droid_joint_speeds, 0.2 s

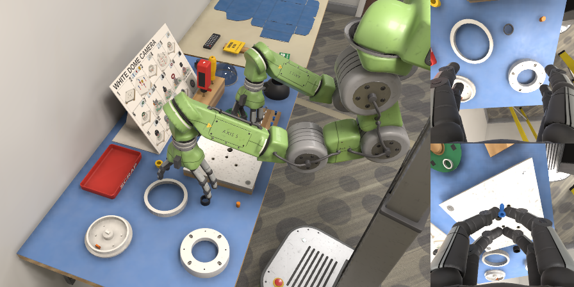R joints -31 1 25 91 130 145 -17, 429 46 124, 2 16 -99, -99 13 0, 4, tips 18 -10 147, 18 10 147, -18 7 146, -18 -7 146. L joints 30 -27 84 57 62 -149 41, 407 388 190, 0 0 -100, -99 -17 0, 126, tips 18 74 147, 18 -74 147, -18 -74 147, -18 74 147. Torso joints 832. Base. Camera -27 900 1042, 38 -57 -72, -82 -57 2

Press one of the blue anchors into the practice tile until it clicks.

[-0.34, 0.71, -0.35, -0.54, 0.29, -0.45, 0.64, 1.00, 0.000, 0.000, 0.000, 0.000, 0.000, 0.000, 0.000, 0.000, 0.000, 0.000, 0.000, 0.000, 0.00, 0.00, 0.00, 0.00, 0.00, 0.00, 0.00, 0.00, 0.000, 0.000, 0.000, 0.000, 0.000, 0.000, 0.000, 0.000, 0.000, 0.000, 0.000, 0.000, 0.000, 0.000, 0.000, 0.00]
